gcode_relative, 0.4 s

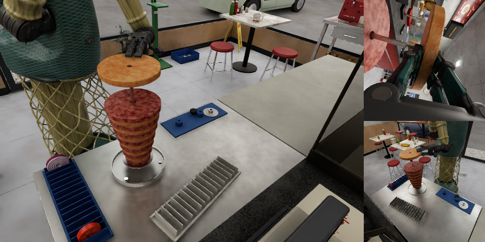R 650 -266 435, 40 -91 -2, 1 -1 100, 20. Camera 1090 -872 744, -31 73 -60, 90 42 5

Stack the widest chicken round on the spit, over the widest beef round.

G91 G1 X-0.1 Y-0.2 Z-29.6 A-0.6 B-0.5 C0.0 S12.0
